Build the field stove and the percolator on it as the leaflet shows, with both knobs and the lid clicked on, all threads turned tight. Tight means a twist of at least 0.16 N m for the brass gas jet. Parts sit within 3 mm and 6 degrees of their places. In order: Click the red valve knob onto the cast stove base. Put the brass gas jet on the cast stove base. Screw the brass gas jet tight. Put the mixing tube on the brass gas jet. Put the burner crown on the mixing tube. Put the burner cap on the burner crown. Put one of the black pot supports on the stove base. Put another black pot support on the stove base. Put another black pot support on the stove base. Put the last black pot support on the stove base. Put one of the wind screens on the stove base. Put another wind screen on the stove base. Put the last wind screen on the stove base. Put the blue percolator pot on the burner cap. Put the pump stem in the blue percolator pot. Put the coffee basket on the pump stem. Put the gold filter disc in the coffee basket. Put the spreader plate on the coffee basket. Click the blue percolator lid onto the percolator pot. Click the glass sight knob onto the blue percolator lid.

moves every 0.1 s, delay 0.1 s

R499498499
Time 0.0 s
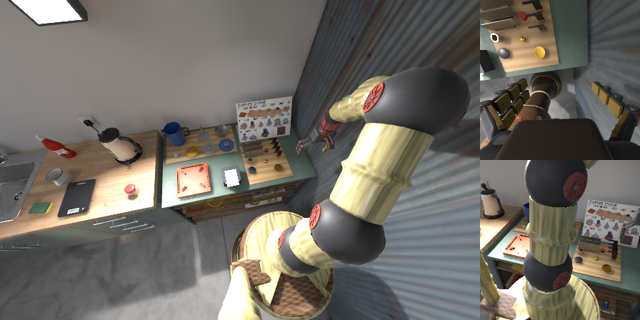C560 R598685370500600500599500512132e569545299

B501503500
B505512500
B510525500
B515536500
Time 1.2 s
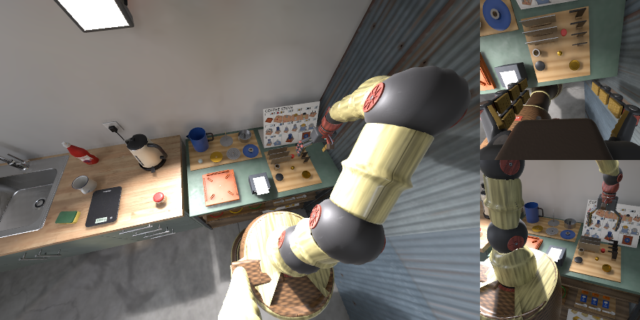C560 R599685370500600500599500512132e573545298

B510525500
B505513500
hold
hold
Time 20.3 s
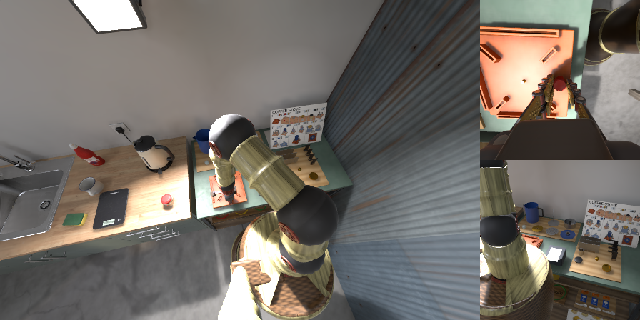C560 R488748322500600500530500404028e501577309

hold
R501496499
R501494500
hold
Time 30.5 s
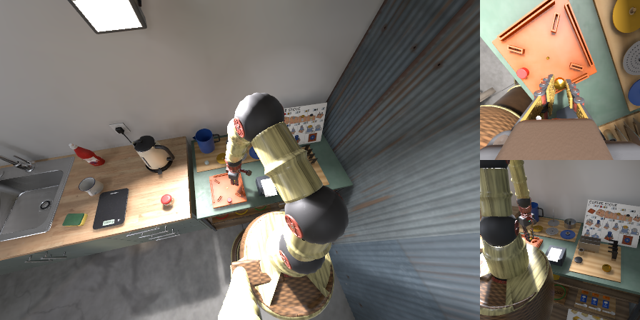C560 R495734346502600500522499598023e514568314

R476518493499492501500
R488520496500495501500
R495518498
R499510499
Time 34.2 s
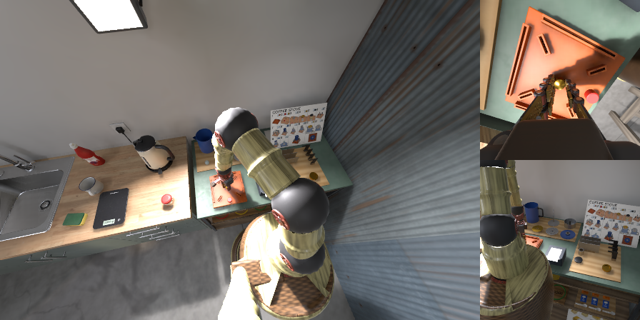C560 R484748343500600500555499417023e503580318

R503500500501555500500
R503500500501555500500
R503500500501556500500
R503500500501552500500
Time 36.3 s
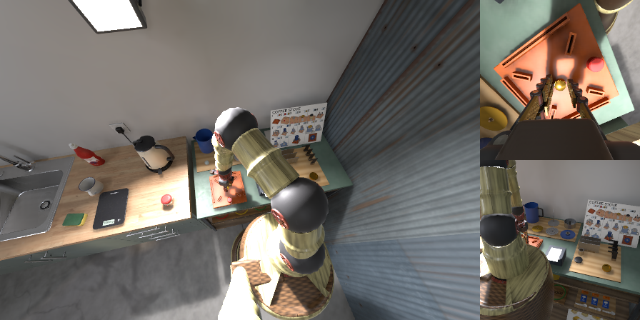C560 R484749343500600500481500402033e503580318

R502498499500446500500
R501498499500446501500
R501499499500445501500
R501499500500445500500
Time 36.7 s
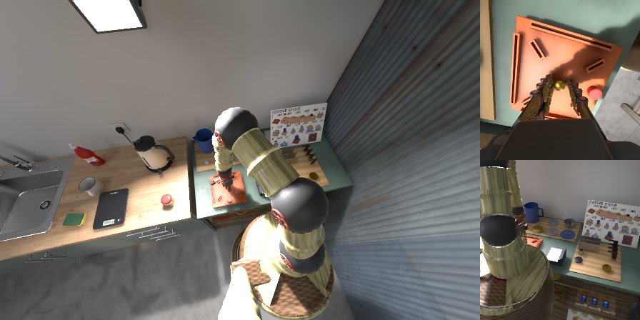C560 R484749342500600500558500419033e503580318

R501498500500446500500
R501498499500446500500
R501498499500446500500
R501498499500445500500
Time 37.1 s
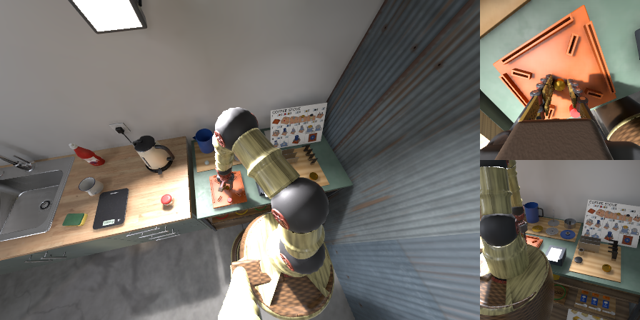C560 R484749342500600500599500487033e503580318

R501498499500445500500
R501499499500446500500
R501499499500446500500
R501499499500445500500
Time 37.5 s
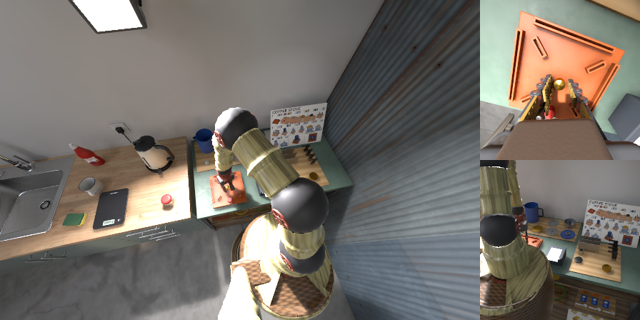C560 R484749343500600500577500563033e503580318

R501498499500445500500
R501498499500446500500
R501498499500446500500
R501499499500445500500
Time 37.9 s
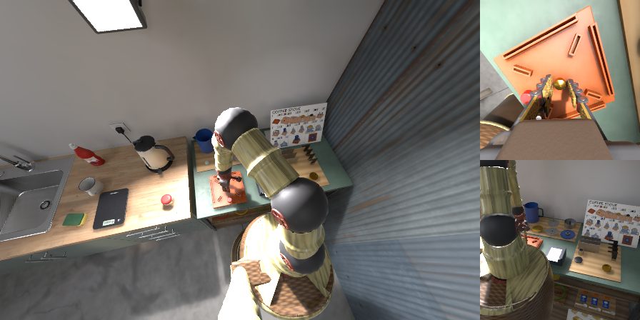C560 R484749342501600500507500600033e503580318

R501498499500445501500
R501498499500446501500
R501498500500446500500
R501499500500445500500
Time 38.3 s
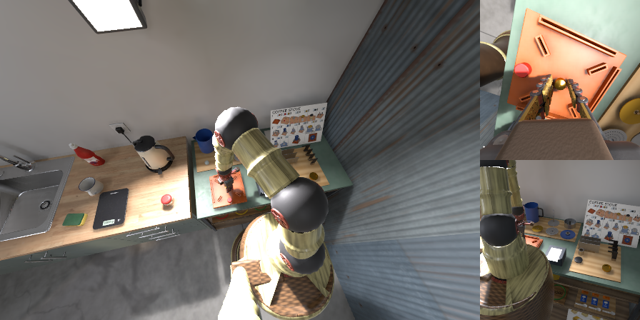C560 R484749342500600500432500573033e503580318

R501499499500445500500
R501498499500446500500
R501498499500446501500
R501498499500449501500
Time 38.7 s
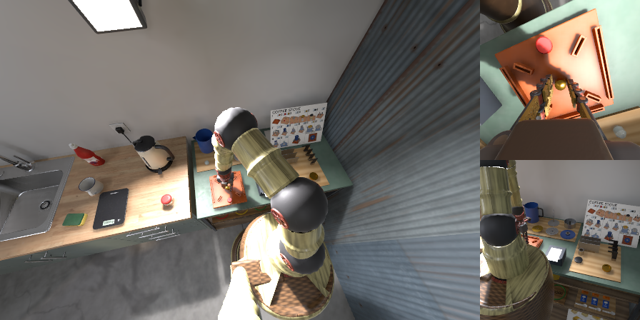C560 R484749343501600500400501500033e503580318

R501499499501468500500
R499498499
R500498498500499500500
hold
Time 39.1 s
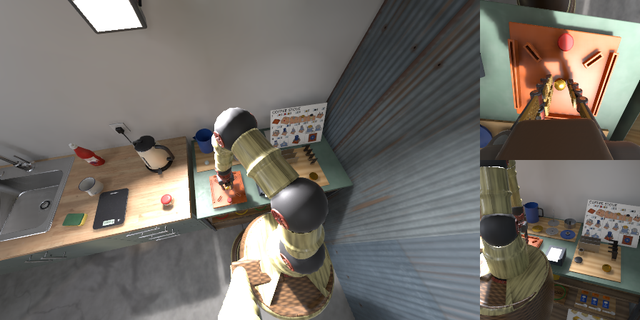C560 R483749342500600500407500463034e502580318

hold
R501499500500500500467
hold
hold
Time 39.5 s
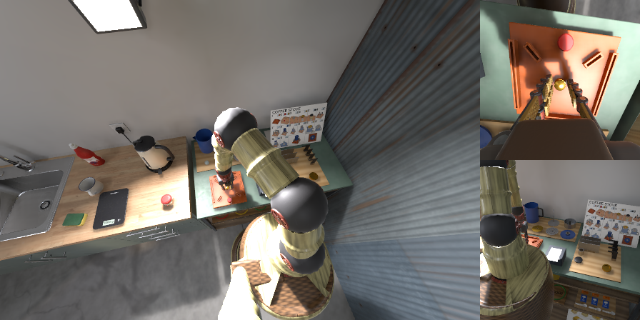C560 R483749343500600500407500462034e502580318

hold
hold
hold
hold
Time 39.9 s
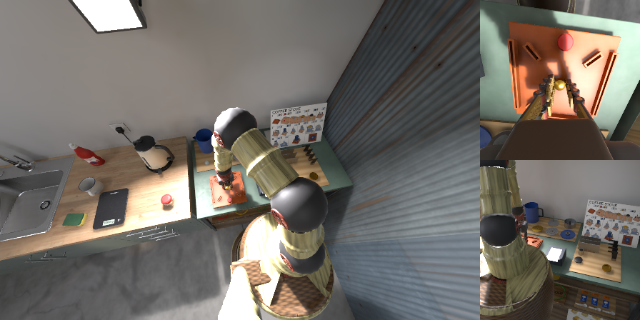C560 R483749343500600500407500463024e502580318

hold
hold
hold
R501498499500504500500
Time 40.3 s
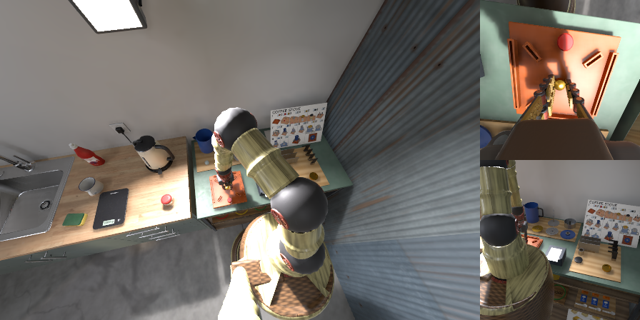C560 R483749343500600500407500462023e502580318

R501498499500523500500
R501498499500543500500
R501498499500552500500
R501498499500554500500
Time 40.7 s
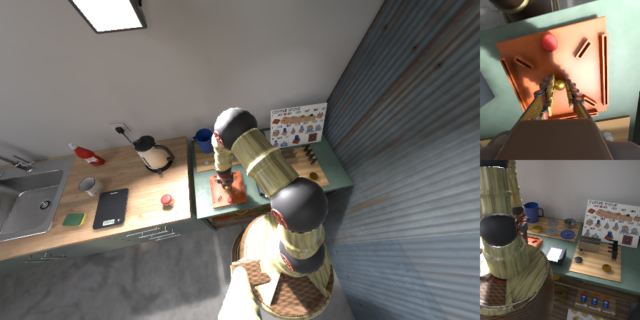C560 R483749342500600500400500505023e502580318

R501498498500555500500
R501498498500555500500
R501498498500555500500
R501498498500554500500
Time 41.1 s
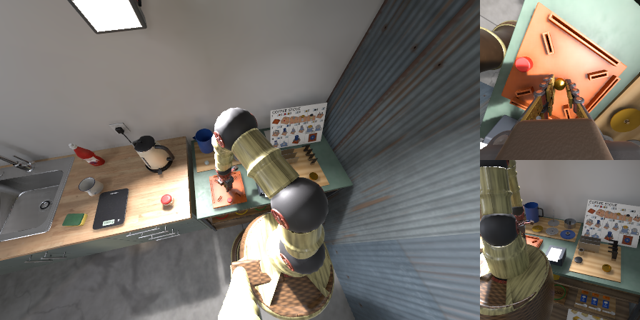C560 R483749342500600500435500576023e502580317

R500498498500554500500
R500498498500555500500
R500498498500555500500
R500498499500554500500
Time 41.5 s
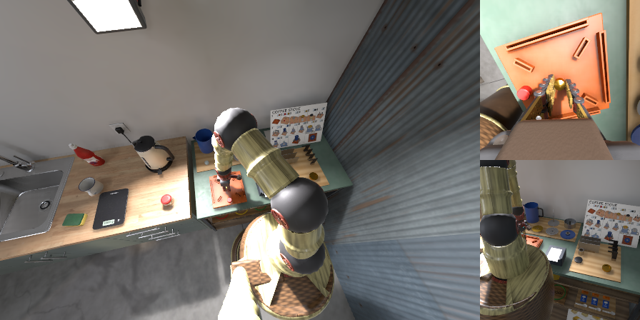C560 R483749342500600500511500599023e502580317

R500497499500554500500
R500497499501555500500
R500497499501555500500
R500497499500554501500
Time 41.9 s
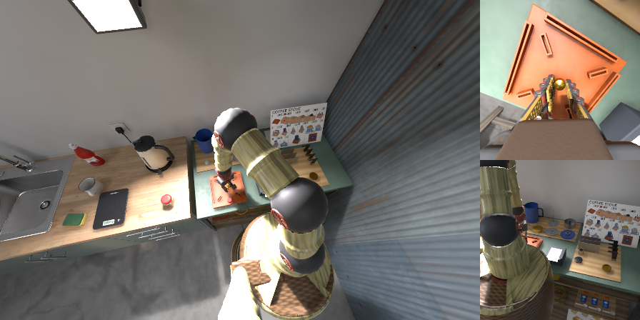C560 R483749342501600500580499560023e502580317

R500497499500555501500
R500497499500555500500
R500497499500555500500
R500497500501555500500
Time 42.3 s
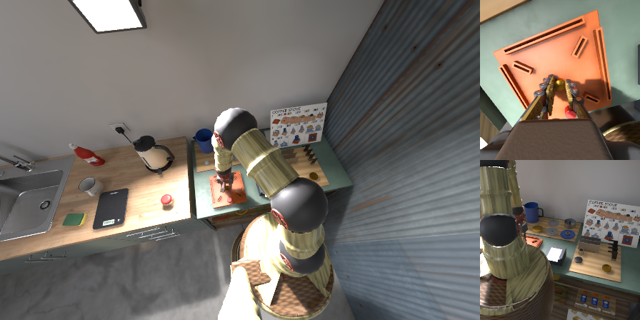C560 R483749342501600499599499483023e502580317

R500497500501554500500
R500497500500554501500
R500497500500555501500
R500497500501555500500
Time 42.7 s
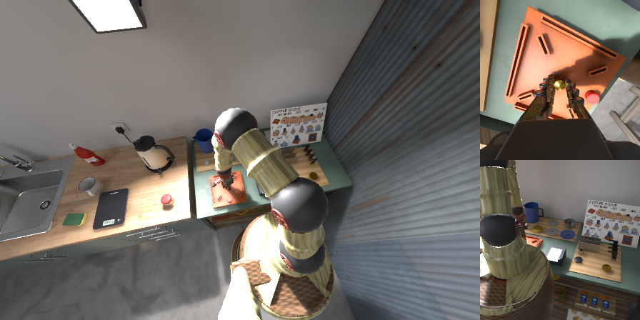C560 R483749342500600499555499416023e502581318

R501497500501554500500
R501497500501555500500
R501497500501555500500
R501497500501551500500
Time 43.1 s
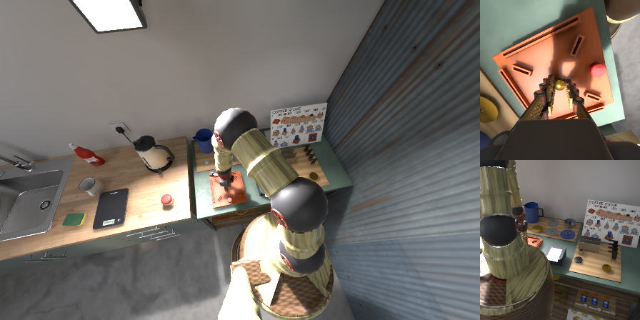C560 R483749342500600499476500403023e503581318

R501497499501532500500
hold
hold
hold
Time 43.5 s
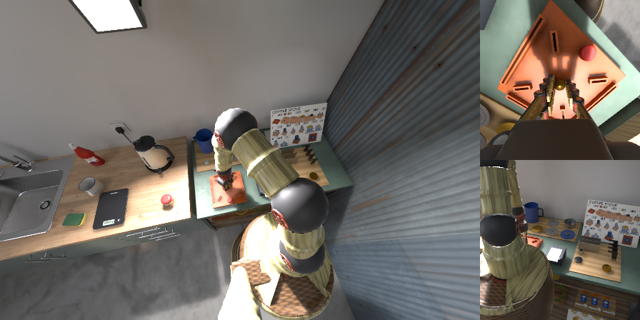C560 R483749342500600500442500419023e503581317

hold
R501497499500500500500
R502496499
R502495499
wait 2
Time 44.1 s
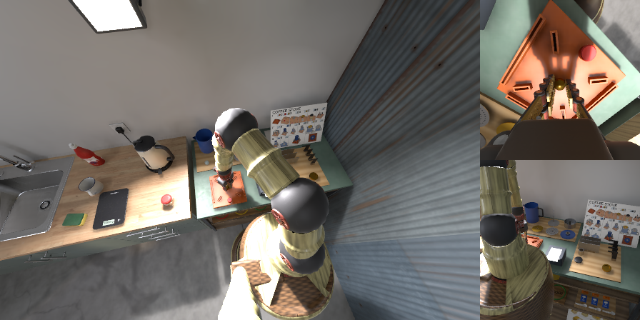C560 R484749342500600500442500419023e503580317

R502495498500500500510
hold
hold
R501496499
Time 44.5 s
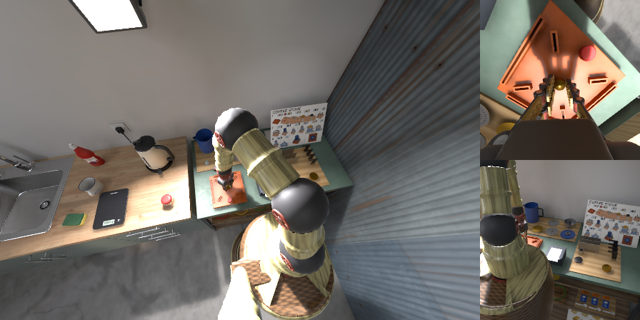C560 R484749342500600499442500419026e503580317

hold
hold
R501499499500488500500
R501498499501466500500
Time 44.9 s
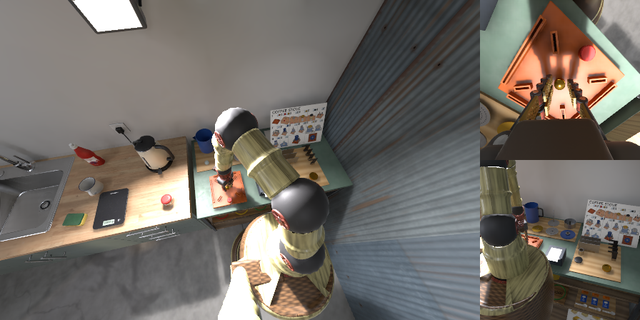C560 R483748342500600499443500418033e503580317

R502498499501451500500
R501498498500446500500
R501499499500445500500
R501499500500445500500
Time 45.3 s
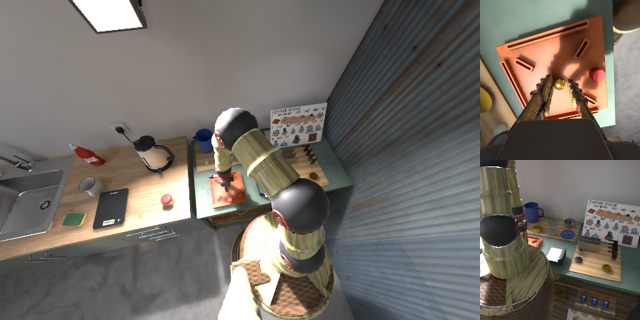C560 R483748342500600500522500402033e503580317

R501498499500446500500
R501498499500446500500
R501498499500446500500
R501498499500445500500
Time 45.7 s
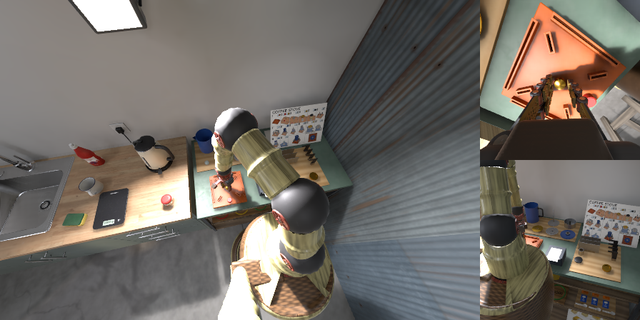C560 R483748342500600500580500440033e503580317

R501498499500445500500
R502498499500446500500
R501499499500446500500
R501499499500446500500
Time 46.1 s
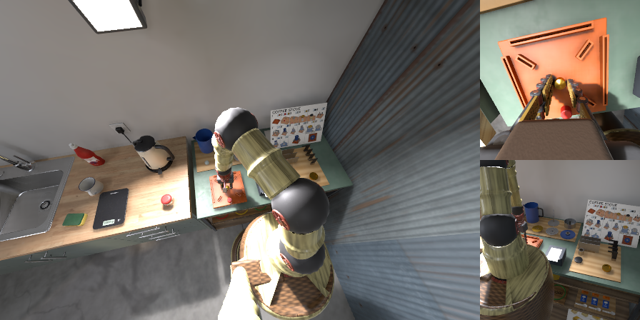C560 R484748342500600500598500517033e503580317

R501498500500445500500
R501498500500445500500
R501498499500446500500
R501498499500446500500
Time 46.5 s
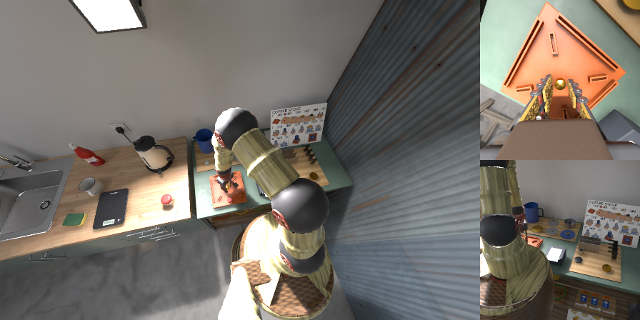C560 R483748342500600500555500584033e503580317

R501498499500445500500
R501499499500445500500
R501499499500446500500
R501498499500446500500
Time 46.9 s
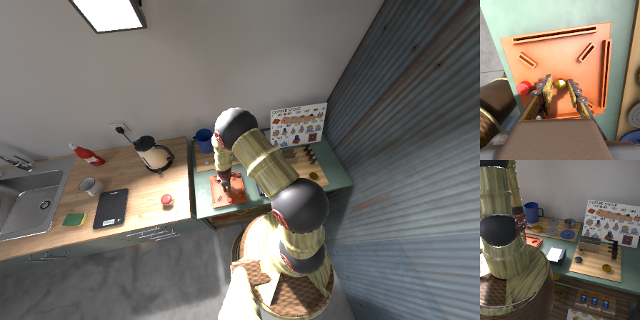C560 R483748342500600499476501597033e503580317

R501498499500445500500
R501498499500445501500
R501498499500446501500
R501498499501446500500
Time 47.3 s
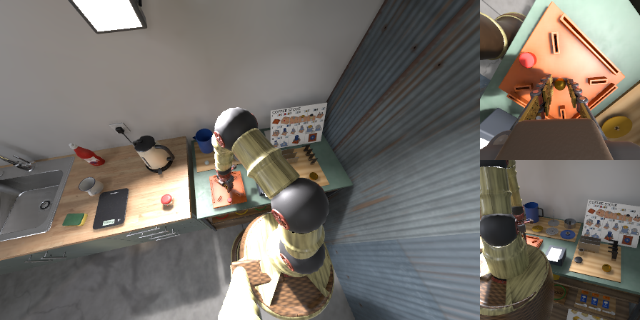C560 R483748342500600499413500549033e503580317

R501499499501445500500
R501499499500445500500
R501498499500458500500
R501498500500480500500
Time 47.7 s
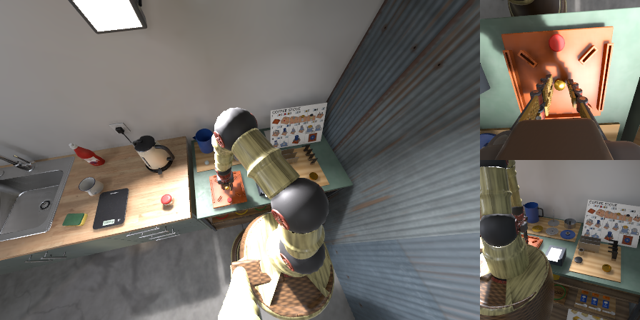C560 R483748342500600500404500472033e502580317

hold
hold
R501498499500500500467
hold
hold
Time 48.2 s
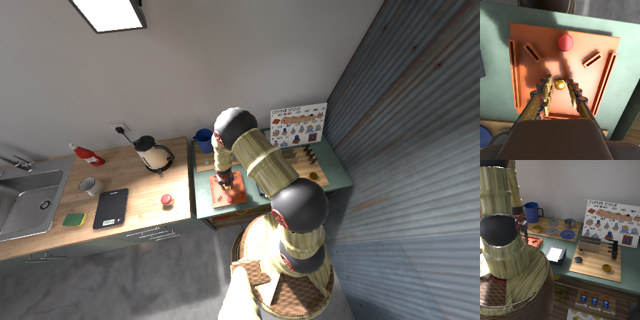C560 R483748342501600500407500462033e502580317

hold
hold
hold
hold
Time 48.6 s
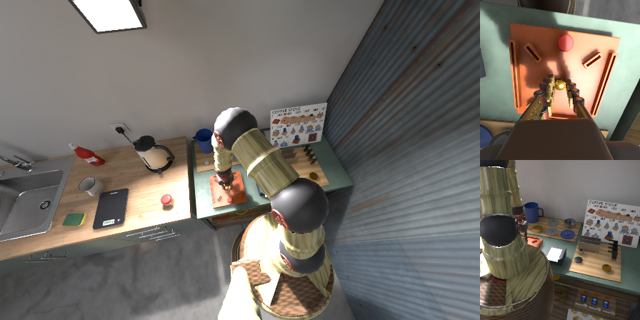C560 R483748342501600500407501463024e502580317

hold
R501498499500512501500
R501498499500534501500
R501498499500549500500
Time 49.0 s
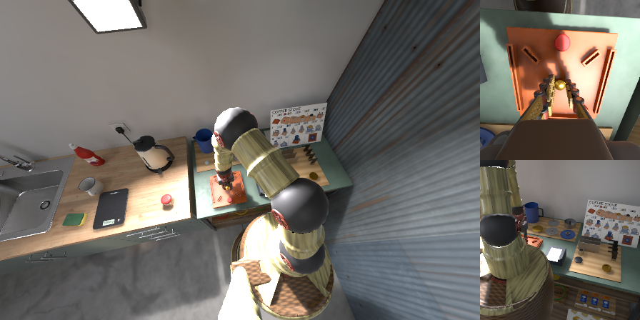C560 R483748342500600500403500476023e502580317

R501498499500554500500
R501498499500555500500
R501498499500555500500
R501498499501554500500
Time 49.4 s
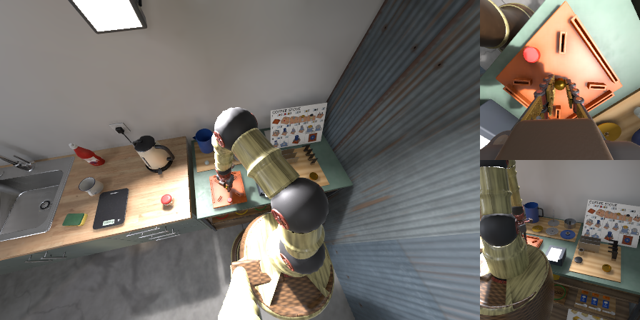C560 R483748342500600499415501553023e503580317

R501498499501554500500
R502498499500555500500
R502498499500555501500
R502498498500554500500
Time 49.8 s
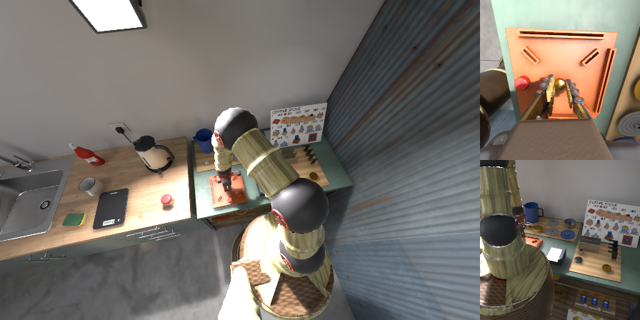C560 R483748342500600500481500598023e503580317

R502498498500554500500
R502498498500555500500
R502498498500555500500
R501498498500554500500
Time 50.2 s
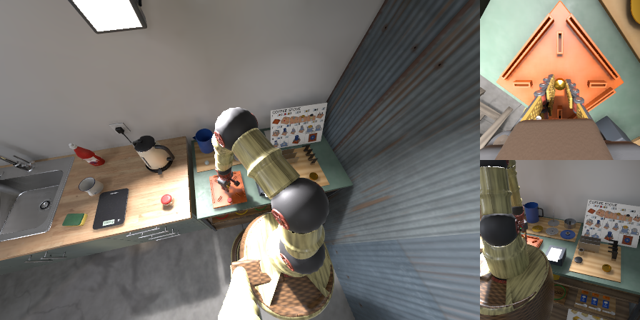C560 R483748342500600500558500581023e503580317

R501498498500555500500
R501498498500555500500
R501498498500554500500
R501498498500554500500
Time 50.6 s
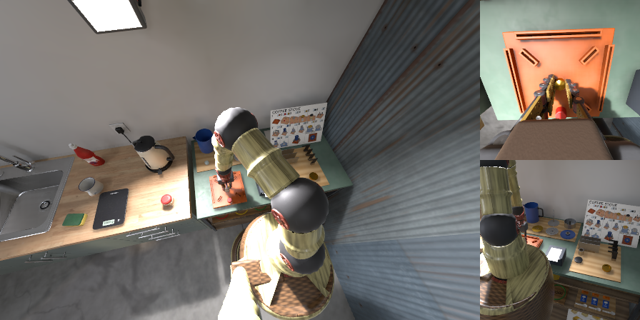C560 R483749342500600500599500513023e502580317

R501498498500555500500
R501498498500555500500
R500498498500555500500
R500498498500554500500
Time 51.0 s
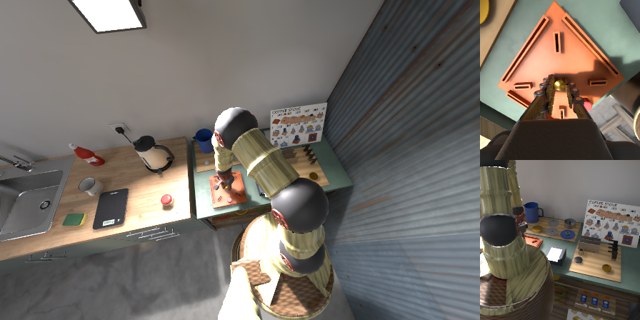C560 R483749342500600500577500437023e502580317

R500497498500554500500
R500497498500555500500
R500497498500555500500
R500497498500554500500
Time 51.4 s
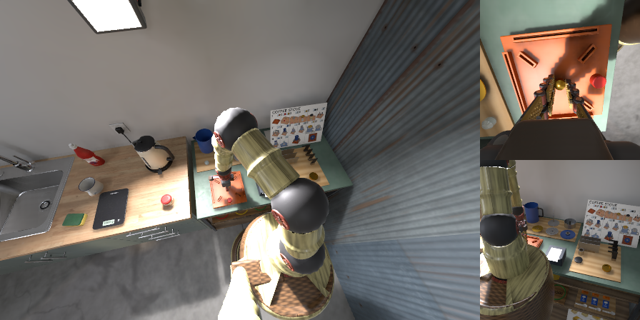C560 R483749342500600500507500400023e502580317

R500497499500554500500
R500497499500542500500
R500497499500521501500
hold
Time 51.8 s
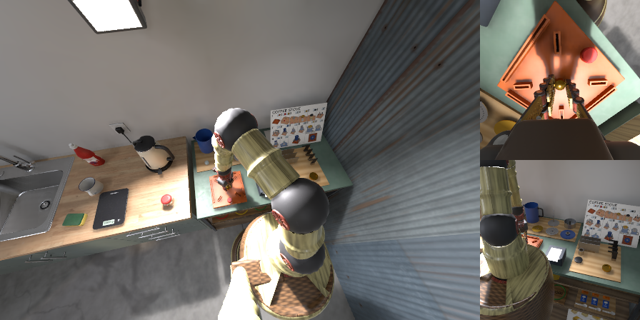C560 R483749342501600500443500418023e502580317

hold
hold
R500497499500500500510
hold
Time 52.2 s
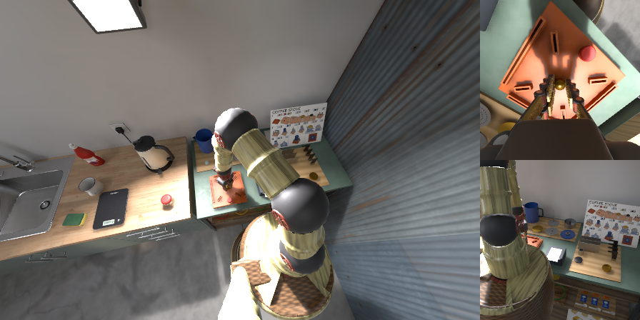C560 R483749342500600500441500419023e502580317

hold
hold
hold
hold
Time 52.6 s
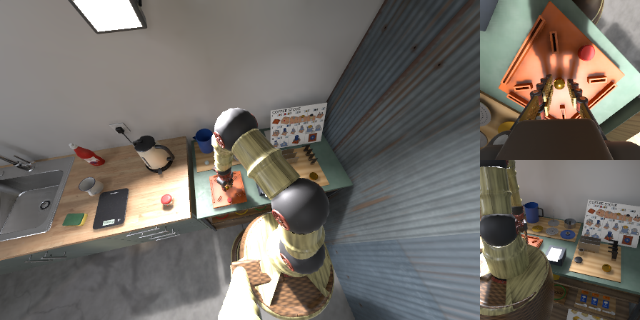C560 R483748342500600500441500419033e503580317

R502499499500487500500
R502499499500466500500
R501498499500451500500
R501498499500446500500
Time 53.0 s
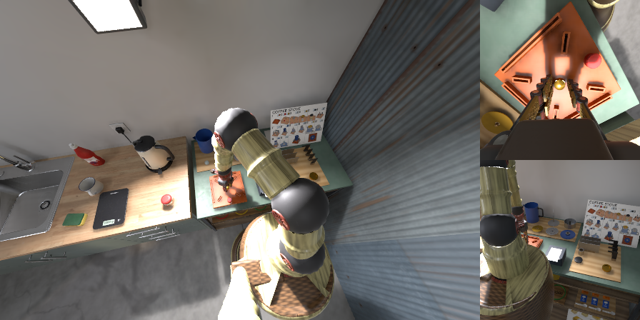C560 R483748342501600500480500402033e502580317

R501498499500445500500
R501498499500445500500
R501498500500445500500
R501499499500446500500
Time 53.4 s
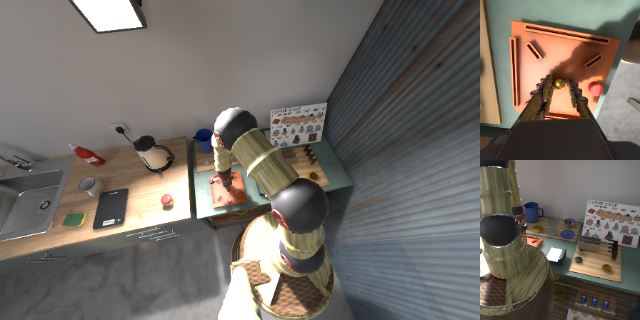C560 R483748342501600500550500413033e502580317

R501499499499446500500
R501498499499446500500
R501498500500445500500
R501498499500445500500
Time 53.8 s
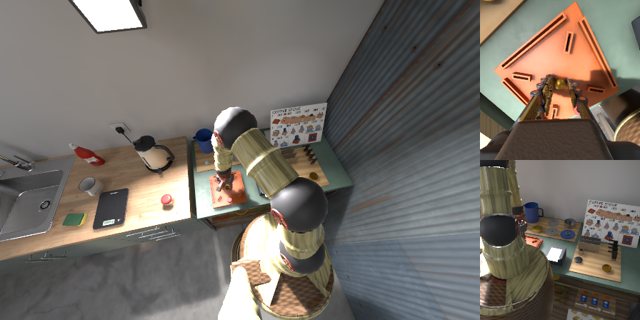C560 R483748342501600500597499477033e502580318

R501498499500446500500
R501499499500446501500
R501499499500445500500
R502498499500445500500
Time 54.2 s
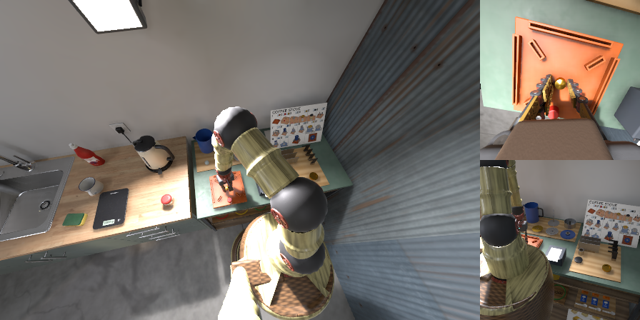C560 R483748342500600500584500555033e502580318

R501498499500446500500
R501499499500446500500
R501499499500445500500
R501498499500445500500
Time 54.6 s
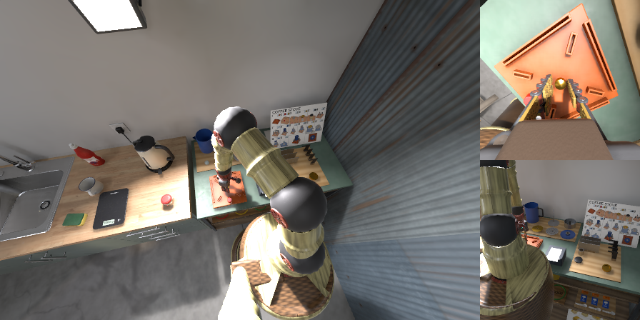C560 R483748342500600500517500599033e502580318

R501498499500446500500
R501498499500446500500
R501498499500445500500
R501498499500445501500
